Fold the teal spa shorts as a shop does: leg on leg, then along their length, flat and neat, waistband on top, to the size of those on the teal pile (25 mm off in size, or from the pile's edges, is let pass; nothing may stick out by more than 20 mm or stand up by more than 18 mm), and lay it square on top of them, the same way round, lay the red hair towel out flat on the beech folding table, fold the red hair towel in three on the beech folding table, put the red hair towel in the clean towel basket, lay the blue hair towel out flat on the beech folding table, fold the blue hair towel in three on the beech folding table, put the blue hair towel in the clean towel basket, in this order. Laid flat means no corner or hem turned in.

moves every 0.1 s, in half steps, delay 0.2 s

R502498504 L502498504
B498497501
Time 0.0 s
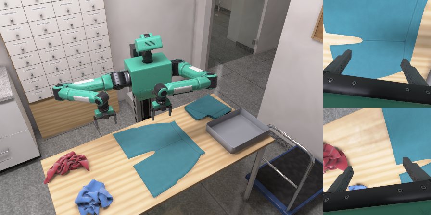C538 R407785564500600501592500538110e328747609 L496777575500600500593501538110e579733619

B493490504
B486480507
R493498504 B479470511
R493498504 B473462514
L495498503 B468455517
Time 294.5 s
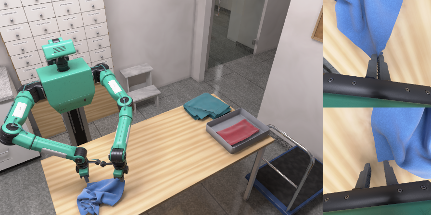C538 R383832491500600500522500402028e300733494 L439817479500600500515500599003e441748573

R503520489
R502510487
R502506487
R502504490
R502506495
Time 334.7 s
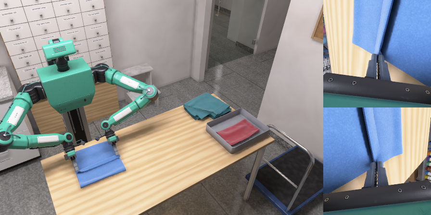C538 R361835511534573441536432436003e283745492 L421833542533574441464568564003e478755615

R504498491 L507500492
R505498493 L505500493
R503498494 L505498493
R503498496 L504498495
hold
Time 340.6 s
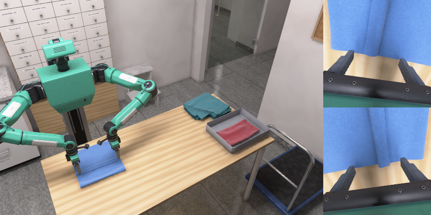C538 R363829512502600496548496412100e282730492 L419828541502600497452504588100e476743610

R504504495e509508500 L503504496503500501500
hold
hold
R499498503500500500500
R499500503
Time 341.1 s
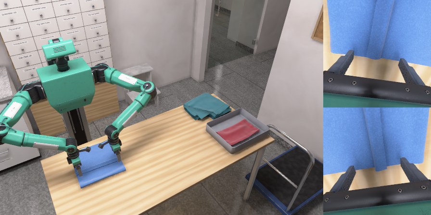C538 R365831510501600500548499412100e285731492 L420830538500600500452500588100e475744608

R499504503 L499504503
R497508504 L497510504
R496514505 L496514505
R495518507 L495516507
R494518510 L494518510
R495518512 L494520510
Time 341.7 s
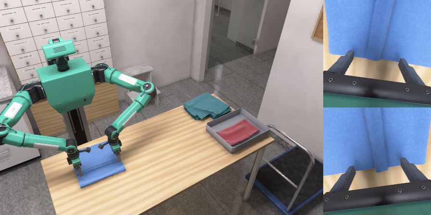C538 R364833511500600500548500412100e285732492 L420832539500600500452500588100e475745607

R494516510 L495518512
R492514511 L495514512
R491510514 L493508513
R491506514 L491506514
R490502515 L490502515
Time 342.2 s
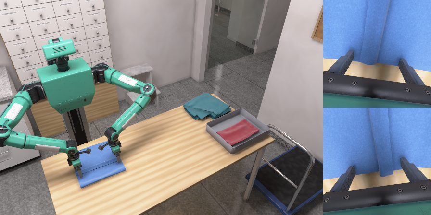C538 R363838513500600500548500412100e285735492 L419837541500600500452500588100e475748608

R491500516 L491500516
R490500519 L489498517
R490498519 L490498519
R490498519 L490498519
R490498519 L490498519
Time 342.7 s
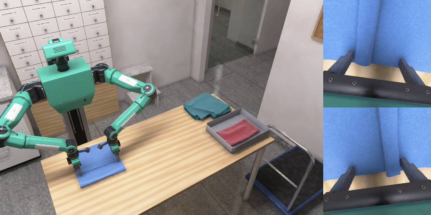C538 R361839517501600500548499412100e284736492 L416838545500600500452500588100e475748609

R488498520 L490498519
R490496519e503498501 L490498519
R491496516e503494501 L489496517
R491496516 L491496516
R491494514 L491494514
